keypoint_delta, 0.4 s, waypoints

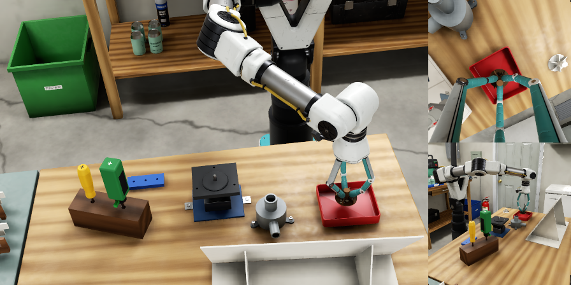R 234 1137 1003, 0 100 4, 83 -2 56, 11, tips 0 -11 199, 10 6 200, -11 7 199. Camera 1198, -6 68 73, 100 8 0

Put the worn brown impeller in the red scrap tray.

R500531499510499508492500496t500507498i490494496m511496496
